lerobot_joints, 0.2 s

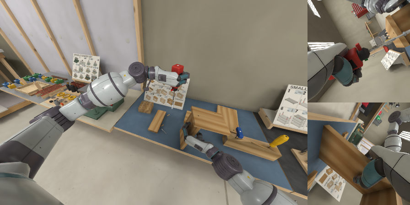R joints 44 47 -50 118 -28 -2 -18, 669 -30 934, 97 26 2, -26 97 1, 11, tips 25 40 153, 34 73 155, 5 69 153. L joints 74 51 -42 112 -49 35 42, 730 57 1228, 77 -63 -2, 63 77 -9, 0, tips 14 -54 142, 28 -39 132, 8 -43 97. Torso joints 473. Base. Head 22 38. Camera 200 32 1447, 73 29 -62, 37 -93 0
{"right_j1.pos": 43.7, "right_j2.pos": 46.7, "right_j3.pos": -49.9, "right_j4.pos": 118.2, "right_j5.pos": -27.9, "right_j6.pos": -2.0, "right_j7.pos": -17.7, "right_grip.pos": 9, "right_thumb_x.pos": 24.5, "right_thumb_y.pos": 39.7, "right_thumb_z.pos": 152.9, "right_index_x.pos": 33.7, "right_index_y.pos": 73.2, "right_index_z.pos": 155.4, "right_middle_x.pos": 5.3, "right_middle_y.pos": 69.1, "right_middle_z.pos": 153.2, "left_j1.pos": 73.7, "left_j2.pos": 50.7, "left_j3.pos": -41.9, "left_j4.pos": 111.6, "left_j5.pos": -48.8, "left_j6.pos": 34.6, "left_j7.pos": 42.0, "left_grip.pos": 0, "left_thumb_x.pos": 13.6, "left_thumb_y.pos": -54.3, "left_thumb_z.pos": 142.0, "left_index_x.pos": 27.5, "left_index_y.pos": -39.3, "left_index_z.pos": 131.8, "left_middle_x.pos": 7.5, "left_middle_y.pos": -42.7, "left_middle_z.pos": 97.3, "t1.pos": 473.0, "forward.pos": 0.0, "left.pos": 0.0, "turn_left.pos": 0.0, "pan.pos": 21.6, "tilt.pos": 38.1}

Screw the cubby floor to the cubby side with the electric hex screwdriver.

{"right_j1.pos": 44.7, "right_j2.pos": 47.4, "right_j3.pos": -51.1, "right_j4.pos": 118.4, "right_j5.pos": -27.8, "right_j6.pos": -2.7, "right_j7.pos": -17.7, "right_grip.pos": 0, "right_thumb_x.pos": 21.5, "right_thumb_y.pos": 77.8, "right_thumb_z.pos": 135.9, "right_index_x.pos": 29.0, "right_index_y.pos": 47.0, "right_index_z.pos": 143.5, "right_middle_x.pos": 6.2, "right_middle_y.pos": 60.3, "right_middle_z.pos": 148.6, "left_j1.pos": 78.4, "left_j2.pos": 48.6, "left_j3.pos": -45.3, "left_j4.pos": 113.5, "left_j5.pos": -50.8, "left_j6.pos": 33.9, "left_j7.pos": 46.5, "left_grip.pos": 0, "left_thumb_x.pos": 17.9, "left_thumb_y.pos": -76.1, "left_thumb_z.pos": 132.1, "left_index_x.pos": 26.8, "left_index_y.pos": -34.6, "left_index_z.pos": 127.8, "left_middle_x.pos": 8.5, "left_middle_y.pos": -38.5, "left_middle_z.pos": 92.6, "t1.pos": 473.0, "forward.pos": -0.1, "left.pos": 0.0, "turn_left.pos": 0.0, "pan.pos": 21.6, "tilt.pos": 38.1}
